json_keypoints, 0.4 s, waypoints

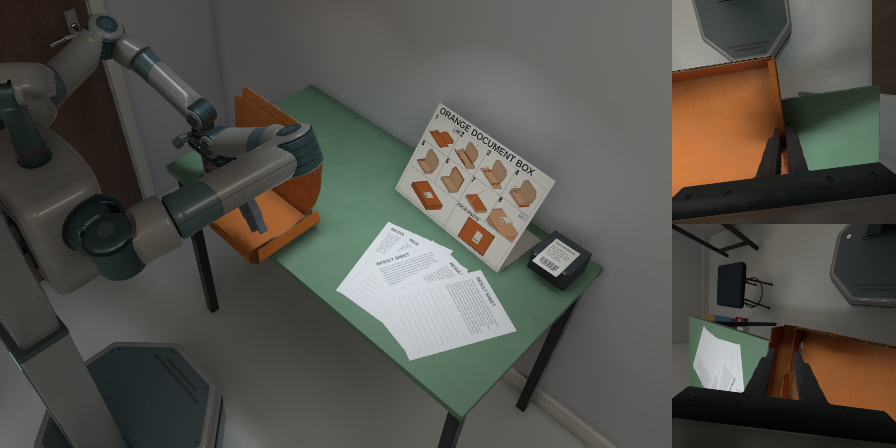R 483 -147 899, 0 -54 -84, 0 84 -54, 34. L 550 165 815, 0 0 -100, 0 100 0, 9. Base. Camera -207 -1146 2223, 48 48 -74, 72 -70 1
{"right": {"points": [483.6, -82.0, 1000.1, 483.1, -169.5, 913.6, 483.1, -123.9, 884.4]}, "left": {"points": [549.9, 165.5, 935.0, 550.1, 179.5, 815.0, 550.1, 150.7, 815.0]}, "base": [0.0, 0.0, 0.000]}

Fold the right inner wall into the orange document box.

{"right": {"points": [511.6, -192.4, 1038.8, 511.7, -227.4, 920.9, 511.6, -173.3, 917.3]}, "left": {"points": [549.9, 164.7, 934.0, 550.2, 174.3, 813.9, 550.2, 154.3, 814.0]}, "base": [0.0, -0.1, 0.000]}
